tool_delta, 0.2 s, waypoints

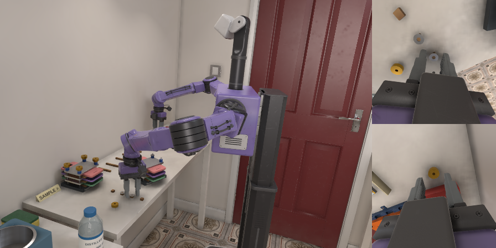R -150 511 1663, 0 100 0, -81 -1 59, 40. L -174 545 930, 0 100 0, 92 0 40, 30. Base. Camera 566, 2 27 96, 100 -6 0

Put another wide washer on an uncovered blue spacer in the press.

R500500500500500502500 L500500501500500500500 B500500500
